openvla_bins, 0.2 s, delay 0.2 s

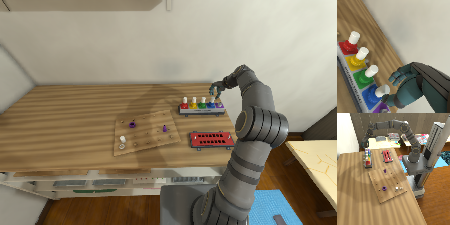R 267 -99 732, 0 70 72, -34 -67 66, 30, tips 13 18 104, 21 61 106, 5 61 106. Base. Camera 583, 0 -70 -72

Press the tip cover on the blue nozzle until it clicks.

128 128 128 128 128 128 57 128 130 128 128 126 127 128 126 127 128 128 128
